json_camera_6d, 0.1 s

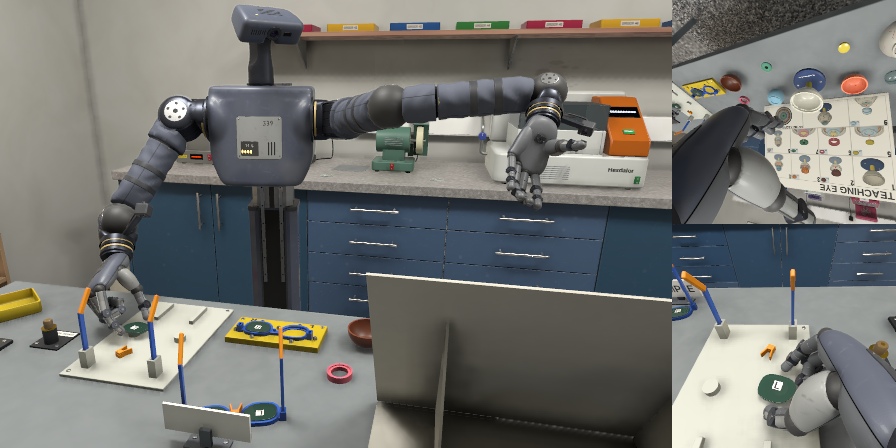R -374 178 875, 55 84 -3, -44 26 -86, 28, tips 15 17 125, 15 77 125, 6 43 74, -10 40 66, -21 39 59. L 368 -83 796, -4 44 -90, 47 -79 -40, 96, tips 15 12 123, 21 -106 124, 4 -106 125, -13 -107 122, -28 -104 102. Base. Camera 462, 0 -96 -29
{"right": {"position": [-0.374, 0.178, 0.875], "rotation": [0.710, -0.483, -0.513, -0.445, 0.258, -0.858], "gripper": 0.028, "thumb": [0.015, 0.017, 0.125], "index": [0.015, 0.077, 0.125], "middle": [0.006, 0.043, 0.074], "ring": [-0.010, 0.040, 0.066], "little": [-0.021, 0.039, 0.059]}, "left": {"position": [0.368, -0.083, 0.796], "rotation": [0.881, 0.438, 0.178, 0.471, -0.785, -0.401], "gripper": 0.096, "thumb": [0.015, 0.012, 0.123], "index": [0.021, -0.106, 0.124], "middle": [0.004, -0.106, 0.125], "ring": [-0.013, -0.107, 0.122], "little": [-0.028, -0.104, 0.102]}, "base": [0.000, 0.000, 0.000]}

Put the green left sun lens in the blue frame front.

{"right": {"position": [-0.374, 0.183, 0.876], "rotation": [0.709, -0.483, -0.514, -0.445, 0.258, -0.857], "gripper": 0.028, "thumb": [0.014, 0.017, 0.124], "index": [0.015, 0.077, 0.125], "middle": [0.006, 0.043, 0.074], "ring": [-0.010, 0.040, 0.066], "little": [-0.021, 0.039, 0.059]}, "left": {"position": [0.368, -0.083, 0.796], "rotation": [0.881, 0.438, 0.178, 0.471, -0.785, -0.402], "gripper": 0.096, "thumb": [0.015, 0.012, 0.123], "index": [0.021, -0.106, 0.124], "middle": [0.004, -0.106, 0.125], "ring": [-0.013, -0.107, 0.122], "little": [-0.028, -0.104, 0.102]}, "base": [0.000, 0.000, 0.000]}
